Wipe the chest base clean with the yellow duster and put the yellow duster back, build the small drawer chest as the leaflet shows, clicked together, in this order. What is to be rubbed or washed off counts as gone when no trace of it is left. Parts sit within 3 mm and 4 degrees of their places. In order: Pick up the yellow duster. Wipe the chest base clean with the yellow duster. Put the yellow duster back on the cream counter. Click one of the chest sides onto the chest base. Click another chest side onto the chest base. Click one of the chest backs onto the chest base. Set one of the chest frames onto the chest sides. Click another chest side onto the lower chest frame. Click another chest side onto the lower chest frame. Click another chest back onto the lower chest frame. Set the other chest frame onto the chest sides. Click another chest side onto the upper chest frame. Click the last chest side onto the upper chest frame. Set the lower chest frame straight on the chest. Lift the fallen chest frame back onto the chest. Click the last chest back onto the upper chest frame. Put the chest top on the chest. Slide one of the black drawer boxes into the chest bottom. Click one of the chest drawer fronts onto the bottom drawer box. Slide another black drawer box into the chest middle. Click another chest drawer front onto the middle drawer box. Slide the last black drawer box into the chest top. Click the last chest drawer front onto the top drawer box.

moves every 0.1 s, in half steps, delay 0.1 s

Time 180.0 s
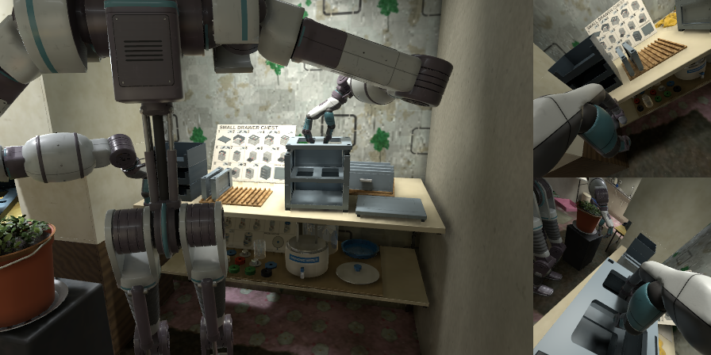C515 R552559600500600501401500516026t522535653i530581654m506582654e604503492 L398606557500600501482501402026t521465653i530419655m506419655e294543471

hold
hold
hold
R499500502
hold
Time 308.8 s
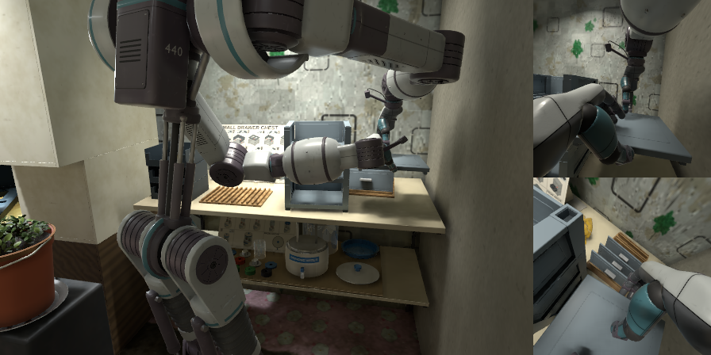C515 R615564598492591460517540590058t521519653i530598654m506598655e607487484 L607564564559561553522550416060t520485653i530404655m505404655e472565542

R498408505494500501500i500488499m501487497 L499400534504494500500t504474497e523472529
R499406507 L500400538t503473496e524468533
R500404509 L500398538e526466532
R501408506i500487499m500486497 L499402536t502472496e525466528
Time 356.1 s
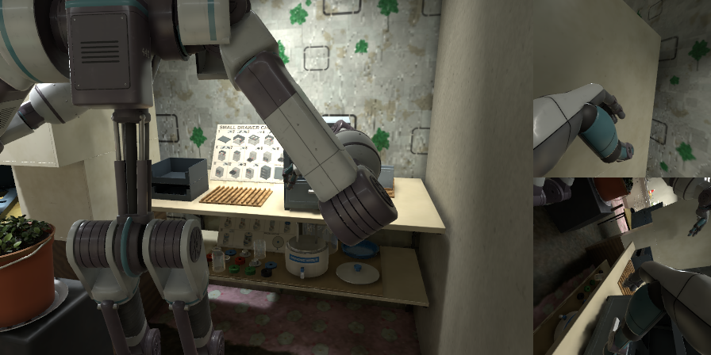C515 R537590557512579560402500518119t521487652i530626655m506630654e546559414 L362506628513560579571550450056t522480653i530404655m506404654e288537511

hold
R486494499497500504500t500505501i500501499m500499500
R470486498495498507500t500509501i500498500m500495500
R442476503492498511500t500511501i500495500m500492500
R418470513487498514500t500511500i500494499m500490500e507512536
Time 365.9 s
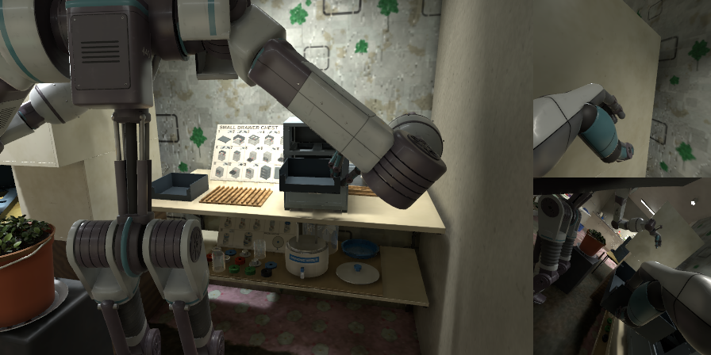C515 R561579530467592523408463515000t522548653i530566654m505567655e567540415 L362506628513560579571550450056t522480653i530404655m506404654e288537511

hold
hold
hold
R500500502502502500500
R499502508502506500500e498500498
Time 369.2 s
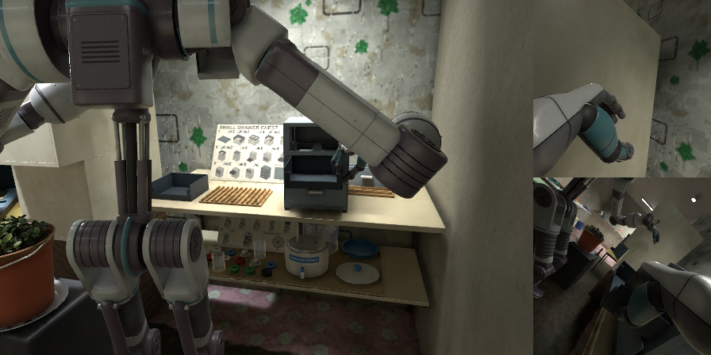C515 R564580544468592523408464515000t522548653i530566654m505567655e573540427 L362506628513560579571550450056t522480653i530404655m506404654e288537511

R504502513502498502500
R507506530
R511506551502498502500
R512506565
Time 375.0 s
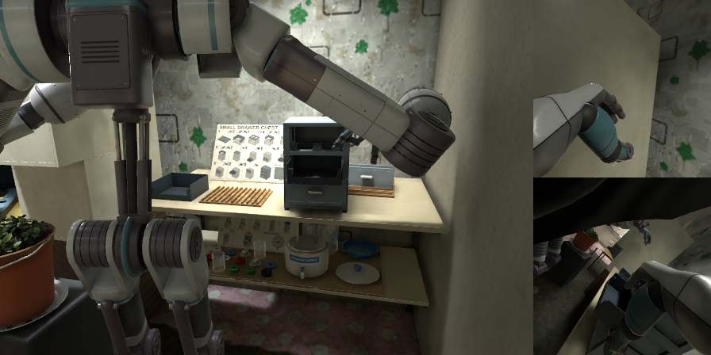C515 R578562554473592528407468515078t522489653i522620655m508555593e580534436 L362506628513560579571550450056t522480653i530404655m506404654e288537510

R587514484523526464500t499511501i499489500
R597524506524528460500t500511500i500489500e475518461
R588536541518526467500t500511500i500489500
R569546574511520476500t500510500i500495500
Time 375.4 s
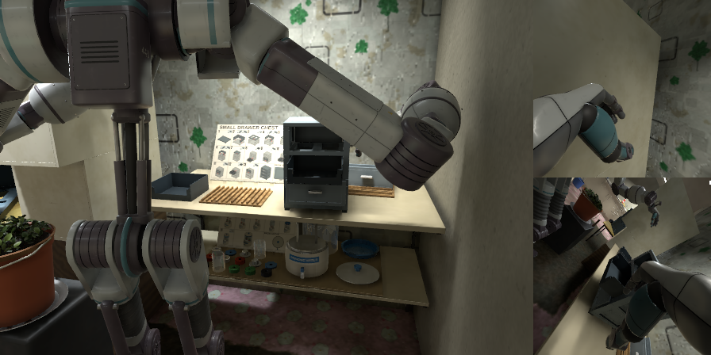C515 R598566554503589545405488530057t521502654i521606655m508555593e575538429 L362506627513560579571550450056t522480653i530404655m506404654e288538511

R550552603505512485500t500510500i500495500
R537554617504506491500t500505500i500499500
R526552621t500503500i500493500m500500499
R520548620505502497500t500499500i500499500e519492603
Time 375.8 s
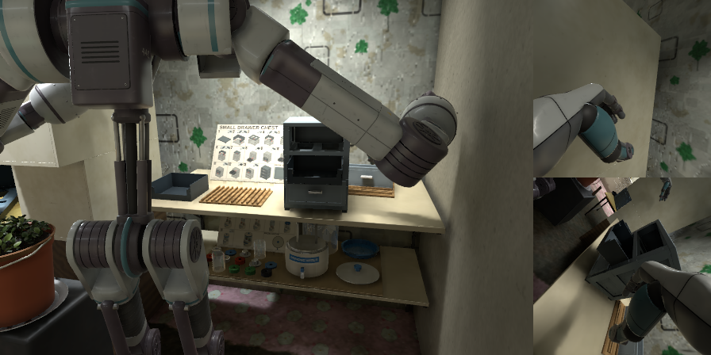C515 R609577575514587548407495536045t521512653i521600655m508555593e580538447 L362506628513561579571550450056t522480653i530404655m506404654e289538511

R515546613505500497500t500502500e512492600
R514544607507500497500t500504500e499502602
R511544604507498497500m500500501e486514605
R508544607509498498500t500504500i500495500m500499500
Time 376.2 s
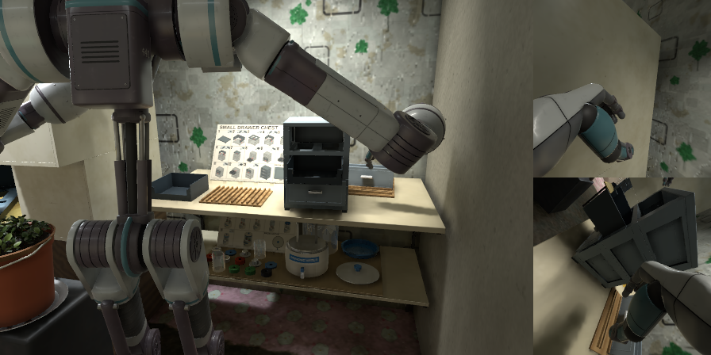C515 R612587598515585550407495536042t521514654i521599655m508555592e580538470 L362506628513560579571550450056t522480653i530404655m506404654e289537511

R502544608509498496500t500501500i500501500
R494540609514498492500t500501500i500501500
R482536596516496491500
R467528567517496487500m500501500
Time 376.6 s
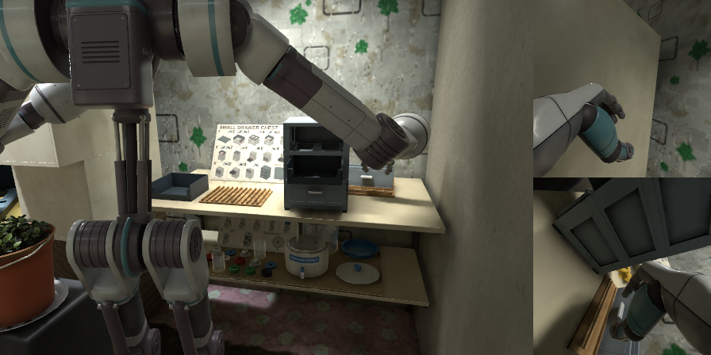C515 R612596621515581557406495533039t521516654i521599655m508554592e573542492 L362506628513561579571550450056t522480653i530404655m506404654e289538511

R462516540517496485500
R472514519512498490500
R488512512507500495500
R497506507
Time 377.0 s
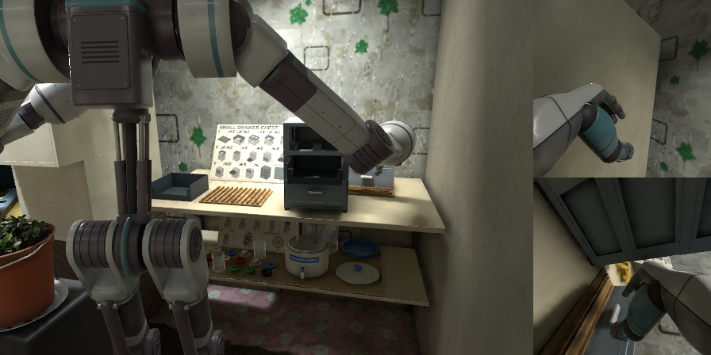C515 R607599629520574565405499530040t521516654i521599655m508555592e569546492 L362506627513560579571550450056t522480653i530404655m506404654e288537511

hold
hold
hold
hold
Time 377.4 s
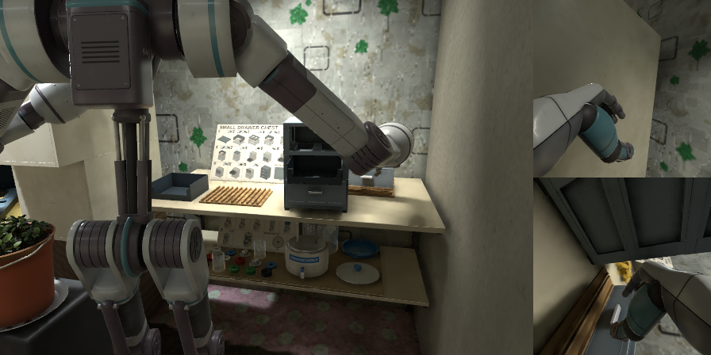C515 R606600629520573565405500530040t521516654i521599655m508555592e569546492 L362506628513560579571550450056t522480653i530404655m506404654e288537511

R503506507500500498500
R508514514
R510522522498500498500
R509526526
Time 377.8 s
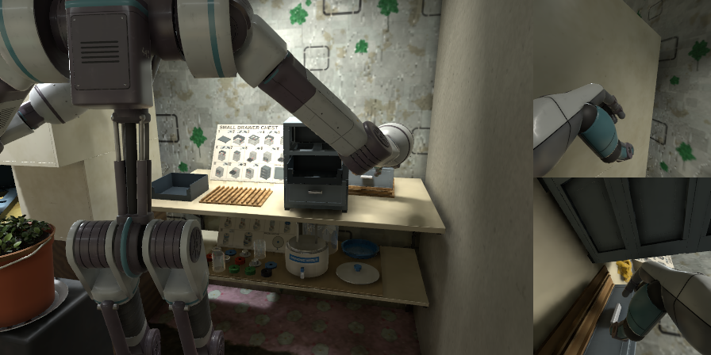C515 R607602631521573565405500530040t521516654i521599655m508555592e568546497 L362506627513560579571550450056t522480653i530404655m506404654e288538511

R506520522500500498500
R504516513
hold
hold
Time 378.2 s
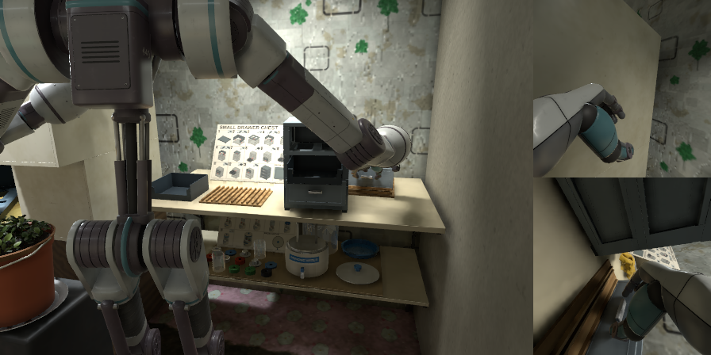C515 R609606635521573565405501530040t521516654i521599655m508555592e566545502 L362506628513561579571550450056t522480653i530404655m506404654e288538511

hold
hold
Rt500502500i500498500
Rt500505500i500495500
Rt500508500i500492500
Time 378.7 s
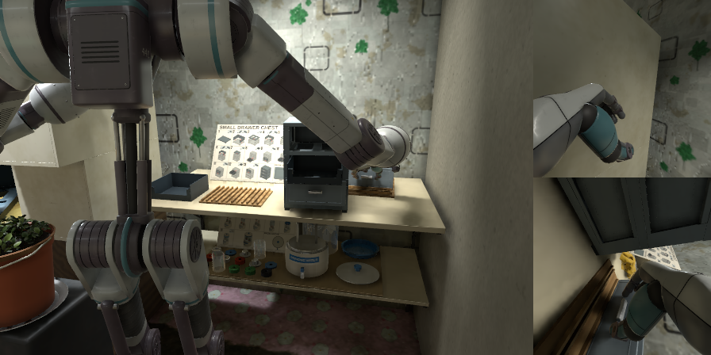C515 R609606635522573565405502530037t521518654i521597655m508555592e566545502 L362506628513560579571550450056t522480653i530404655m506404654e288537511

Rt500511500i501490500
Rt500511500i501489500
Rt500499500i500499500
Rt501511497i502487497m500500499
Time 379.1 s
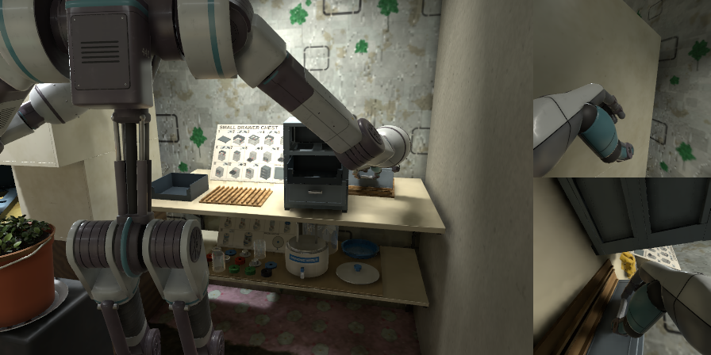C515 R609606635522573565405502530028t521524654i522591655m508555592e566545502 L362506628513560579571550450056t522480653i530404655m506404654e288537511

Rt502525493i504474493m500499496
Rt503537489i505465489
Rt503536490m500500496
Rt503536490i506465489m500500496
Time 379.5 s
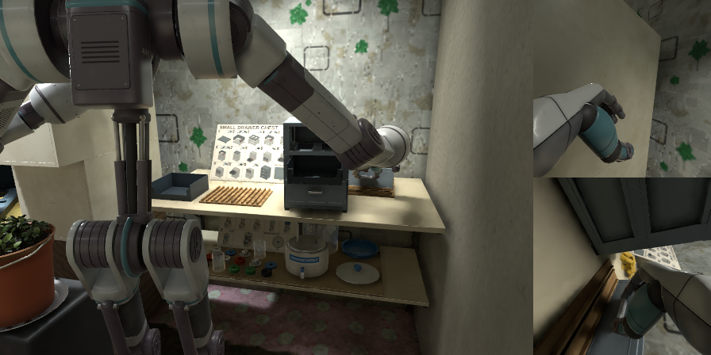C515 R609606635522573565405502530025t522525653i522589654m509554588e566545502 L362506628513560579571550450056t522480653i530404655m506404654e288537511

Rm500500496
Rt503536489m500500496
R502498500
R502486500m500500496
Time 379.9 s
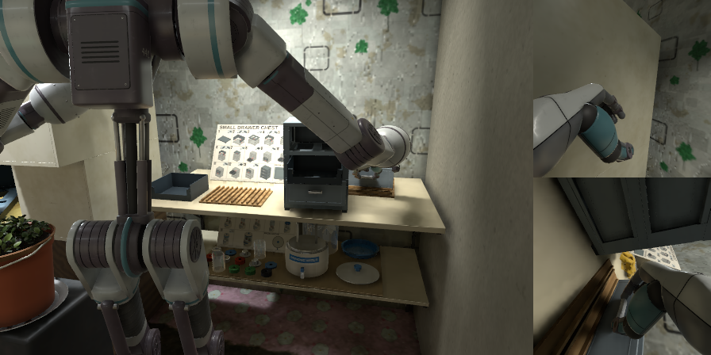C515 R609606635522573565405501530025t522526653i523589654m509554584e566545502 L362506628513560579571550450056t522480653i530404655m506404654e288537511

R502470498
R504452491m500500497
R511446476498502498500m500501498
R521450445498504498500
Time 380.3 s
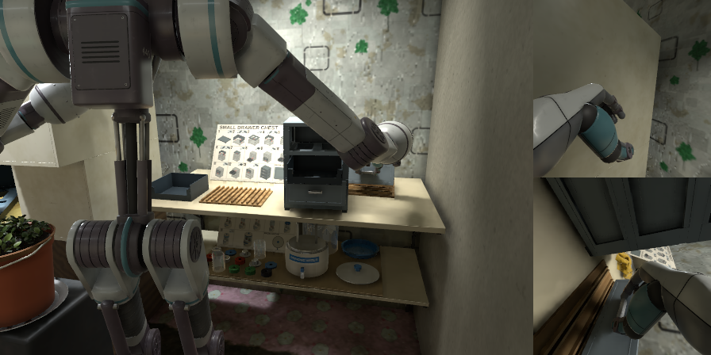C515 R610597633523573565405503531025t522526653i523589655m509554580e569544497 L362506628513560579571550450056t522480653i530404655m506404654e288537511

R527464413498504498500
R533474390499504496500
R535478382499504494500e524500382
R531480378497504493500e507508385
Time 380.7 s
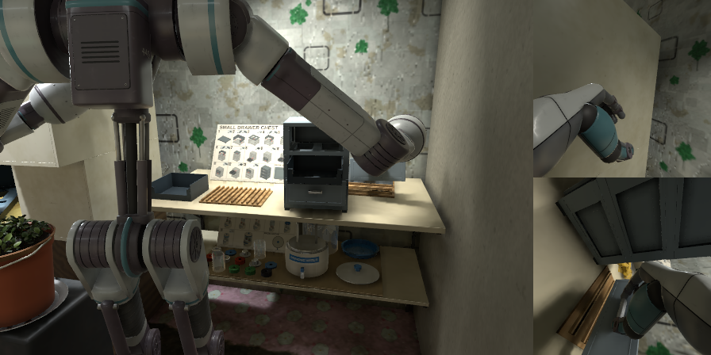C515 R616591612528573563406506534026t522526653i523589655m509555579e576543474 L362506627514560579571550450056t522480653i530404655m506404654e288537510

R527482377497504495500e501508386
R518484375497506495500e489512386
R509484376497504495500e483510385
R493478375499502496500
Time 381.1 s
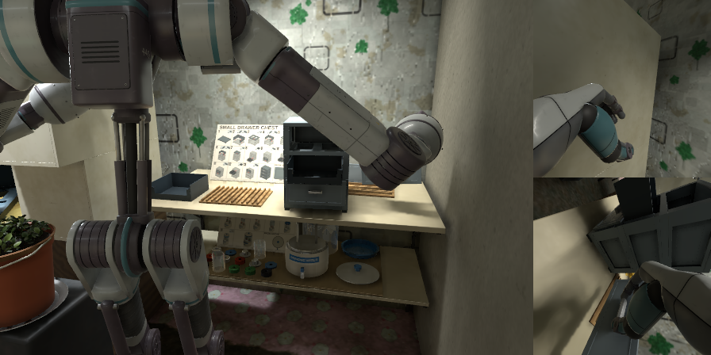C515 R620586586533573560408511537026t522526653i523589655m509555579e574546450 L362506628514560579571550450056t522480653i530404655m506404654e288537510

R476480371499502496500
R463476373500498498500
R457476374500494500500
R452476375502488502500
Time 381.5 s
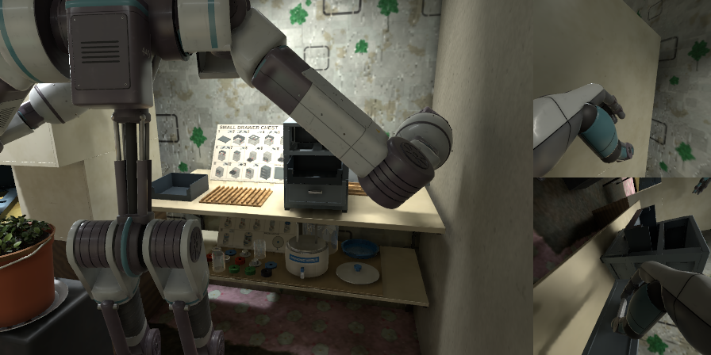C515 R613581560534572561408513536026t522526653i523589655m509555579e566547424 L362506627514560579571550450056t522480653i530404655m506404654e288537510

R450478377501484506500
R445478384502482509500t504536490m500501499
R433478392502482511500
R412478414502484509500
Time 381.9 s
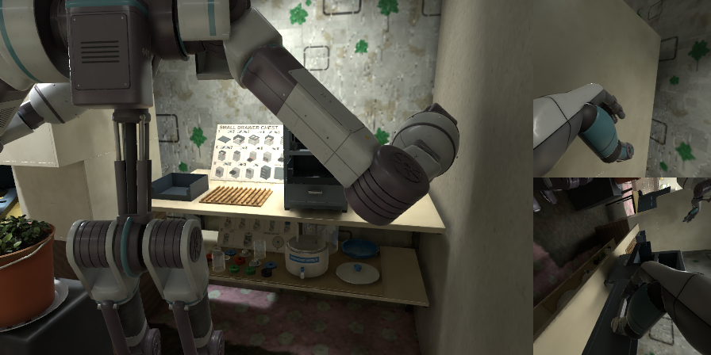C515 R600576535523572566404508526026t522526653i523589654m509556579e554547405 L362506627513560579571550450056t522480653i530404655m506404654e288537510

R393480439502484509500
R378482469502486509500e446506451
R371486492503490507500e450508462
R371490516503494505500
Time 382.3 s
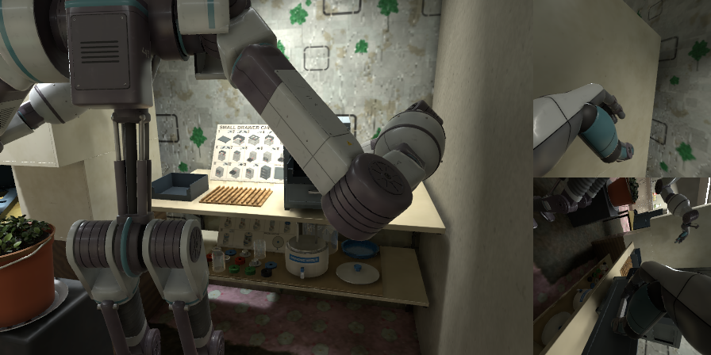C515 R575572528515571569402503517026t522526653i523589654m509556579e542548394 L362506627513560579571550450056t522480653i530404655m506404654e288537511

R372494533503496505500
R379496546
R390498552501500504500
R413500551
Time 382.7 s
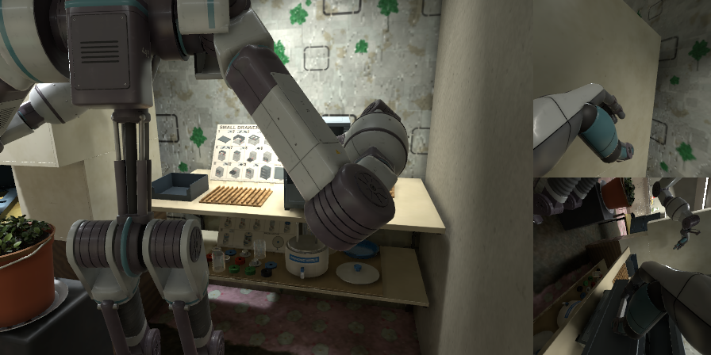C515 R550571536513571569401501517026t522526653i523589654m509556579e537552395 L362506628513560579571550450056t522480653i530404655m506404654e288537511

R435500543
R459500533t505536489
R479500525
R493500515
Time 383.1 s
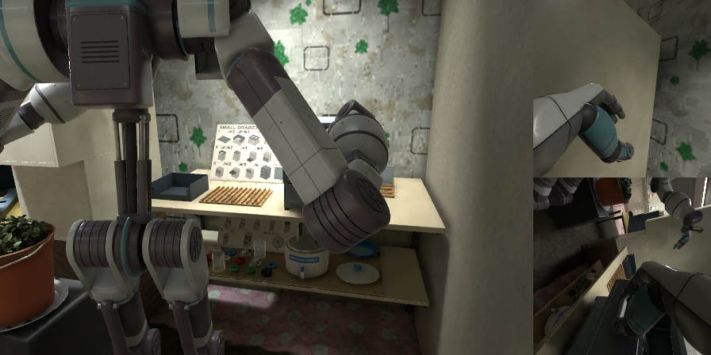C515 R540571544512571570401501517026t523526653i523589654m509556579e538555400 L362506628513560579571550450056t522480653i530404655m506404654e288537511

hold
hold
hold
hold
R499496504502500498500
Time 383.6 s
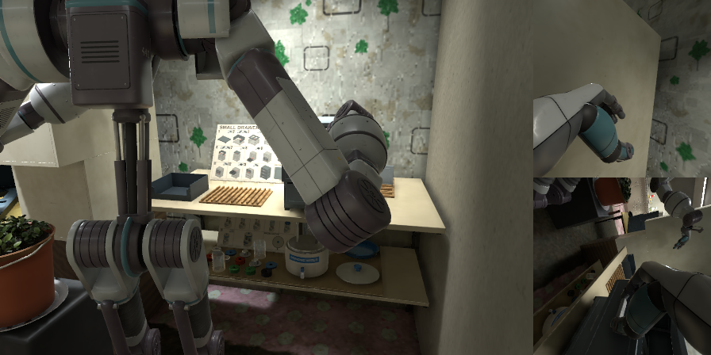C515 R540571545512571570401500517026t523526653i523589654m509556579e538556400 L362506628513560579571550450056t522480653i530404655m506404654e288537511

R500494512
R504494531502500498500
R508498552
R512500565e534516566
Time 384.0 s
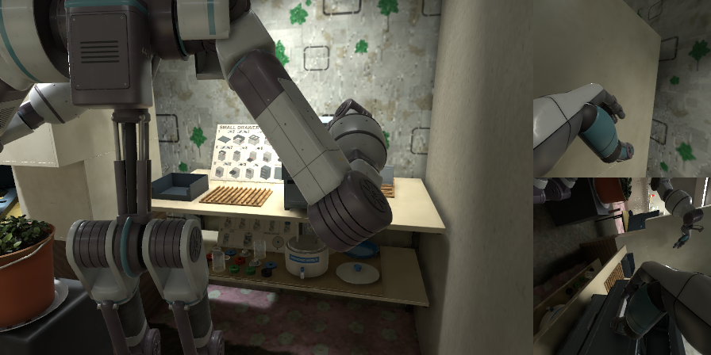C515 R541570551513569571401501517026t523526653i523589654m509556579e542557406 L362506627513560579571550450056t522480653i530404655m506404654e288537511

R513500570e534516569
R510500563
R508500552
R505500536
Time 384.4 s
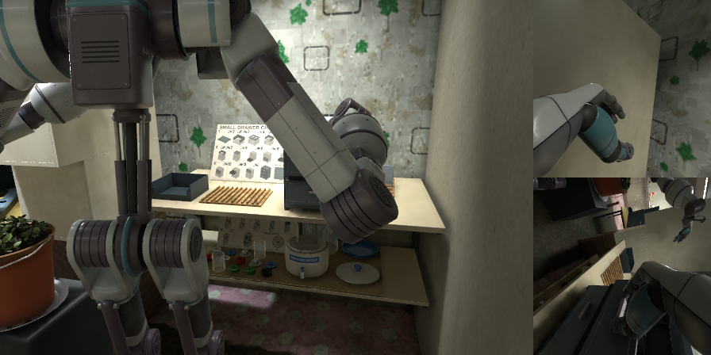C515 R543570564513570571401501516026t523526653i523589654m509556579e548560419 L362506628513561579571550450056t522480653i530404655m506404654e289537511

R504498521
R502498511
hold
hold
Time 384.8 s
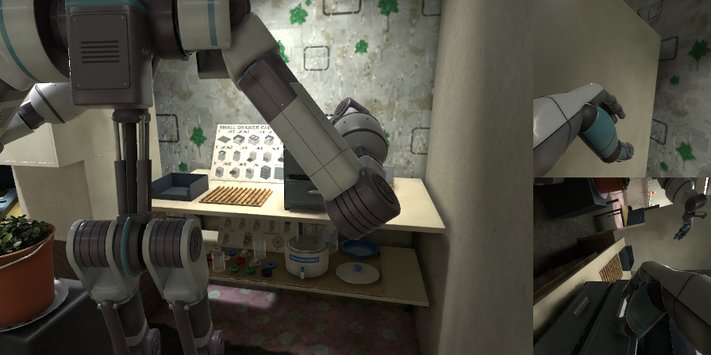C515 R544570567513569571401501516026t523526653i523589654m509556579e550560422 L362506628513560579571550450056t522480653i530404655m506404654e288537511

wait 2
R500500502
R501500506500500498500
R502502511
R502502511
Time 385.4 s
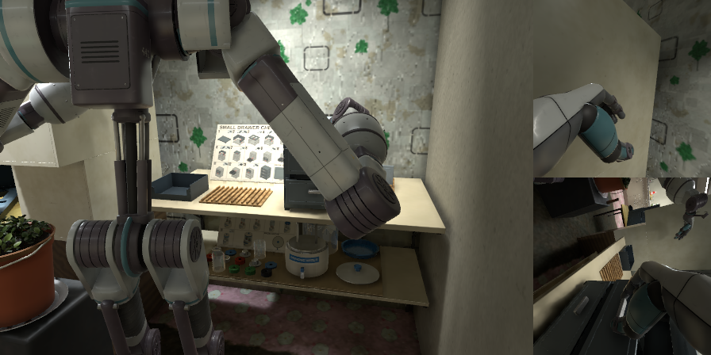C515 R544570568513569571401502516026t523526653i523589654m509556579e550560423 L362506627513560579571550450056t522480653i530404655m506404654e288537511

R502502511
R502500509
R501502504
R500506500
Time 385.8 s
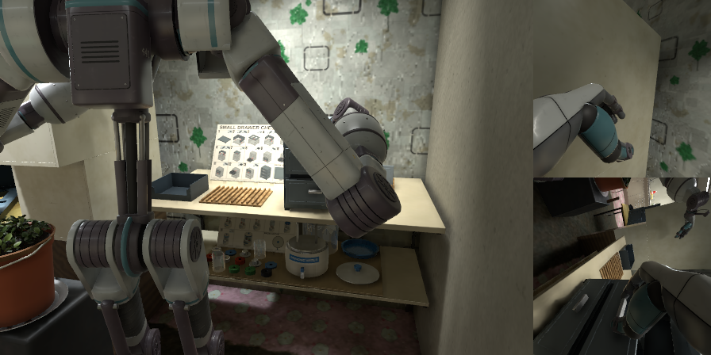C515 R544571570513569571401502516026t523526653i523589654m509556579e551560425 L362506628513560579571550450056t522480653i530404655m506404654e288537511

R500510500
R500510500
R500510500
R500512500
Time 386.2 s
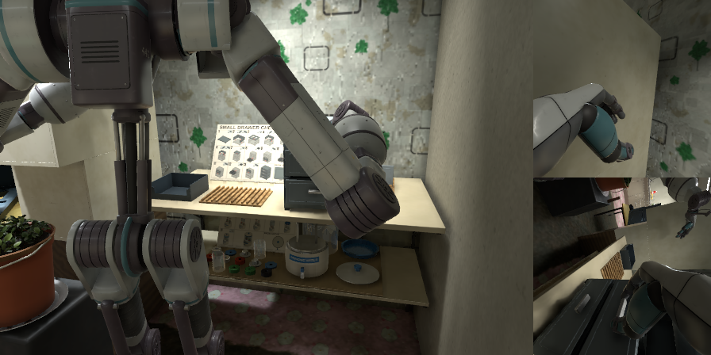C515 R544573570513569571401502516026t523526653i523589654m509556579e550560424 L362506628513560579571550450056t522480653i530404655m506404654e288537510

R500512500
R500510500
R500510500
R500514500
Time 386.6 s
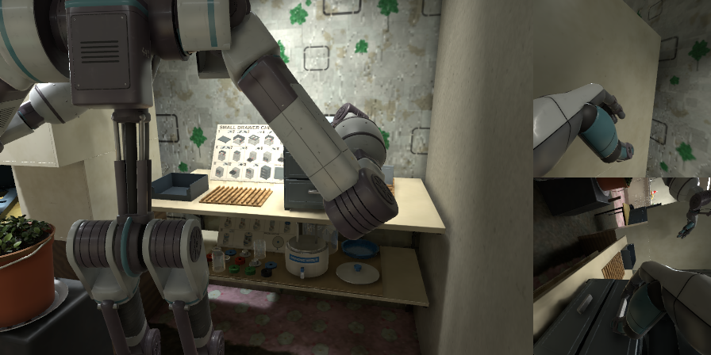C515 R544574570513569571401502517026t523526653i522589654m509556579e550561424 L362506627513560579571550450056t522480653i530404655m506404654e288537510

R500514500
hold
R501506504
R501500504
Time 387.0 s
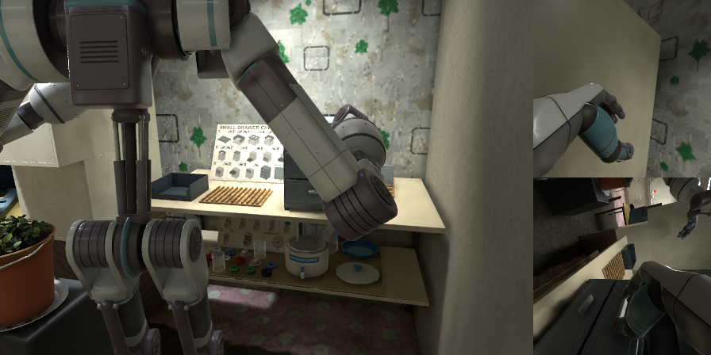C515 R544575570513569571401502517026t522526653i522589654m509556579e549561423 L362506627513560579571550450056t522480653i530404655m506404654e288537510

R499498504
R500498502
Rt503536490
hold
hold
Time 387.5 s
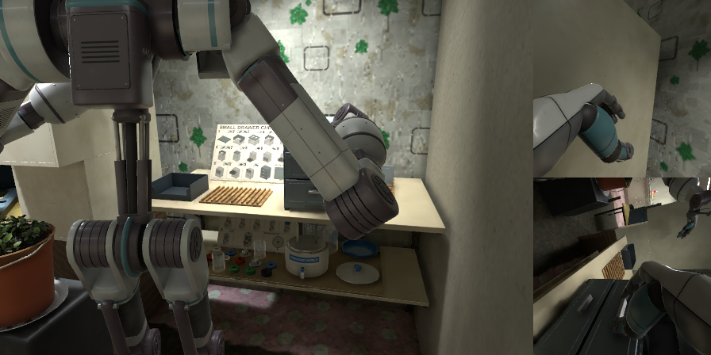C515 R544574570513569571401502517027t523525653i522589655m509556579e550561424 L362506628513560579571550450056t522480653i530404655m506404654e288537511

hold
Rt501526494i503475494
Rt500508499i501492499
Rt500499500i500501500
hold
Ri500501500
Rt500500499
Rt500497500i500503500
Rt500493500i500507500m500499505
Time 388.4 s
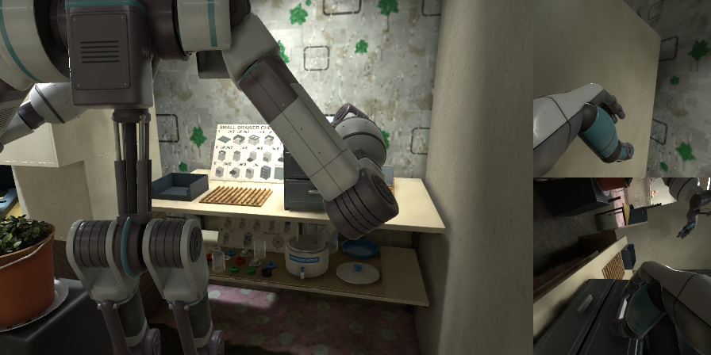C515 R544574570513569571401502516031t523522653i522592655m509556579e550561424 L362506628513560579571550450056t522480653i530404655m506404654e288537511

Rt499492500i499509500m500500507
Rt499496500i499505500m500500507
Rt499500500i499501500m500500507
Rm500499506
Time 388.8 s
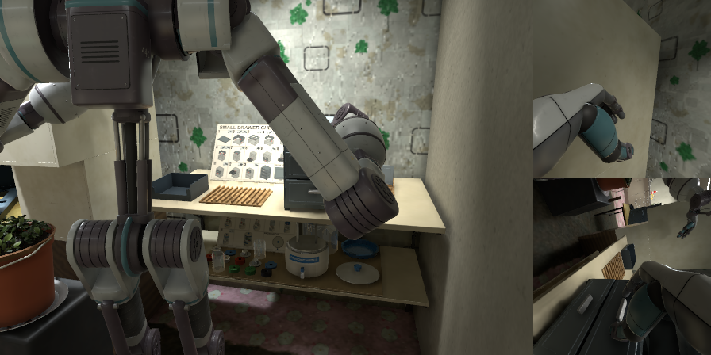C515 R544574570513569571401502517041t522516653i521599655m509556587e550560424 L362506628513560579571550450056t522480653i530404655m506404654e288537511

Ri500499500m500499506
Ri500499500
Rt499501500
R500498500
Re496504501
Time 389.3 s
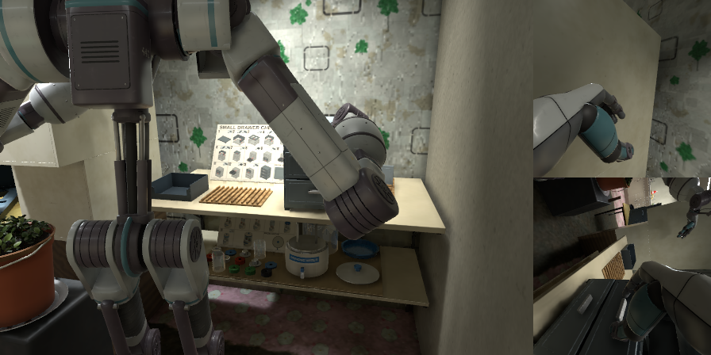C515 R544574570513569571401502517039t522517653i521598655m508555592e550560424 L362506628513560579571550450056t522480653i530404655m506404654e288537511

R499492494t499501500
R495486483
R490478470
R479476461
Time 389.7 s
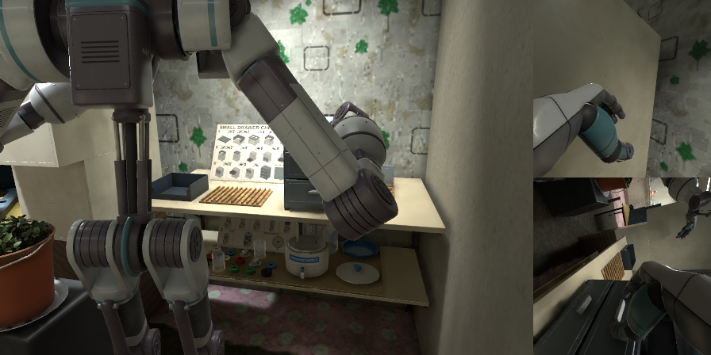C515 R544572568513569571401502517038t521518653i521598655m508555592e549560421 L362506628513560579571550450056t522480653i530404655m506404654e288537510

R467484459t501500500
R460494462
R465498471
R477500483
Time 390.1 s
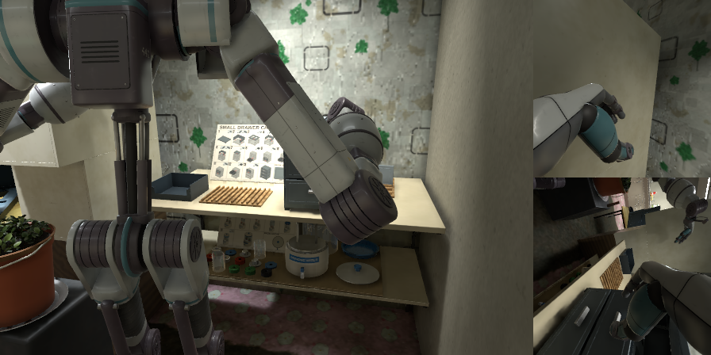C515 R537569559513569571401502517038t522518653i521598655m509555592e545559413 L362506627513560579571550450056t522480653i530404655m506404654e288537510

R489500494
hold
hold
hold
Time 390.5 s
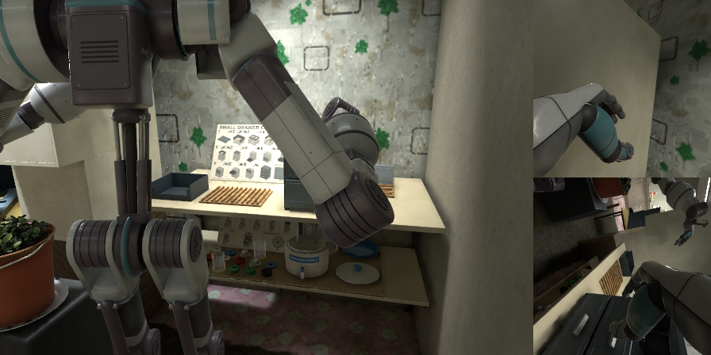C515 R535569558513569571401502517038t522518653i521598655m509555592e544559412 L362506628513560579571550450056t522480653i530404655m506404654e288537510

Rt500499500
Rt500495501i501506501m500500507
Rt500486502i503515502m499507529
Rt500477501i506526500m497536554
Rt500474498i507524498m495564552
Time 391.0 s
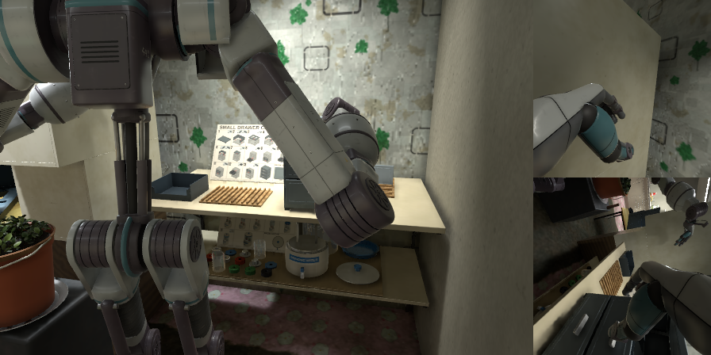C515 R535569558513569571401502517063t521505655i524614657m507561623e544559412 L362506628513560579571550450056t522480653i530404655m506404654e288537510

Rt500482497i506515497m495562532
Rm502543508
Rm502520500
Ri500501500
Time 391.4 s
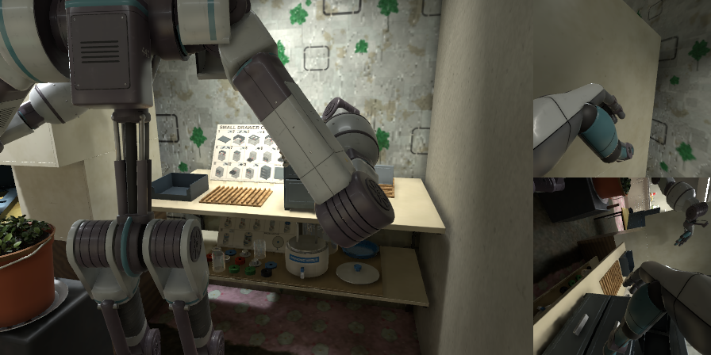C515 R535569558513569571401502516119t521487652i530629654m505626654e544559412 L362506628513560579571550450056t522480653i530404655m506404654e288537510

Rt500499500m501504500
hold
R496502499500498502500t500507501i500498500m500497500
R484506497497496506500t500511501i500496500m500493500e497506506
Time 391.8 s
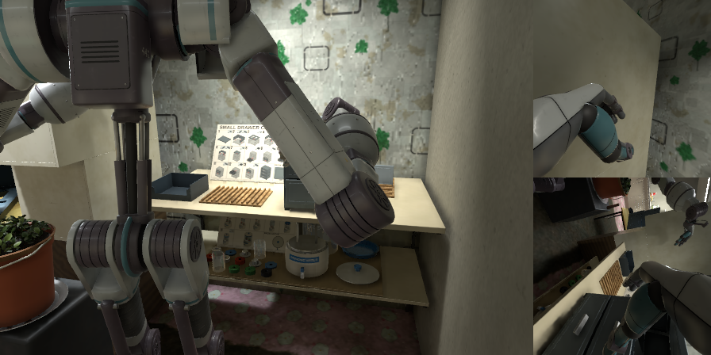C515 R534569558512569571401501516119t521487652i530627654m506630654e544559412 L362506628513560579571550450056t522480653i530404655m506404654e288537510

R466512498491494513500t500513501i500493500m500490500e498508512
R439520501484494521500t500511501i500494499m500489500e502510523
R415524508479492525500i500495498m500489500e503516535
R393532516477494526500i500494499m500489500e497526548
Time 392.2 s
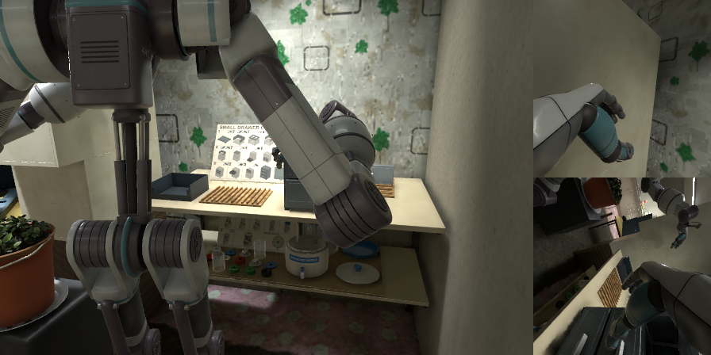C515 R522574558500577564401490512094t522503655i529617655m506617654e544562417 L362506627513560579571550450056t522480653i530404655m506404654e288537511

R380528530477498522500t500500498i500492500m500489500e486536561
R376524544481502517500t500504499i500490500m500489500e478542573
R378520554485502513500t500508499i500489500m500489500e468546583
R381522561486504510500t500510500i500489500m500489500e458548592
